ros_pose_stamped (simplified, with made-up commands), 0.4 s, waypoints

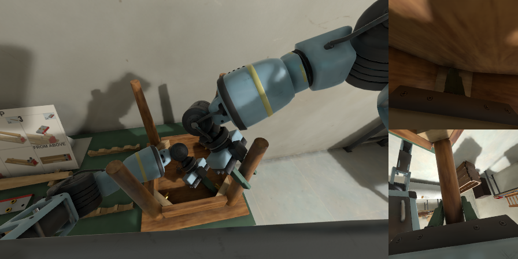R 313 -155 253, -46 -61 -64, 80 -61 1, 37. L 356 -86 38, -49 -65 -58, 79 -61 1, 0. Base. Camera 170 -3 614, 66 -3 -75, -5 -100 0
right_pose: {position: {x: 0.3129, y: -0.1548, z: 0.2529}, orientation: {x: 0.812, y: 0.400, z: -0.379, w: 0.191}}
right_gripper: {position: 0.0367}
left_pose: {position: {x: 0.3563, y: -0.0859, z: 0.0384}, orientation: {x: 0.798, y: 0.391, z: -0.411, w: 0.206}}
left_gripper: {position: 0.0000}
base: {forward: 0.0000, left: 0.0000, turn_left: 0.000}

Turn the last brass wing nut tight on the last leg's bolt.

right_pose: {position: {x: 0.3131, y: -0.1553, z: 0.2472}, orientation: {x: 0.813, y: 0.402, z: -0.377, w: 0.189}}
right_gripper: {position: 0.0266}
left_pose: {position: {x: 0.3823, y: -0.1049, z: 0.0524}, orientation: {x: 0.798, y: 0.392, z: -0.408, w: 0.206}}
base: {forward: 0.0001, left: 0.0001, turn_left: 0.000}
